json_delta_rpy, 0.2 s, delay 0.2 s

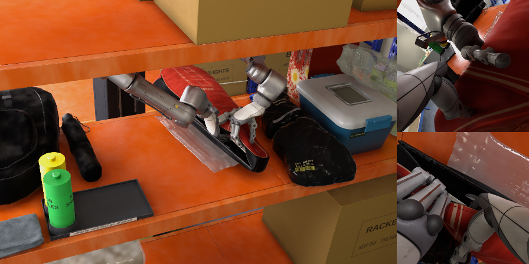R 658 -49 80, 29 94 -19, -5 -19 -98, 104, tips 8 -15 131, 14 108 135, 3 112 137, -12 116 131. L 734 -114 81, 16 -9 -98, 40 92 -2, 27, tips 12 -11 134, 24 -56 135, 7 -53 136, -11 -61 132. Base. Camera 1613 -1273 1064, -57 61 -55, 70 71 5

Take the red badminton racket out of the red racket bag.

{"right": {"position": {"x": -7.6, "y": 2.1, "z": -0.5}}, "left": {"position": {"x": 0.2, "y": -0.6, "z": 2.1}, "grip": 0.10, "thumb": {"thumb_x": 0.3, "thumb_y": 1.5, "thumb_z": 0.8}, "index": {"index_x": 0.7, "index_y": -1.0, "index_z": 0.8}, "middle": {"middle_x": -0.7, "middle_y": -1.0, "middle_z": 0.5}}}
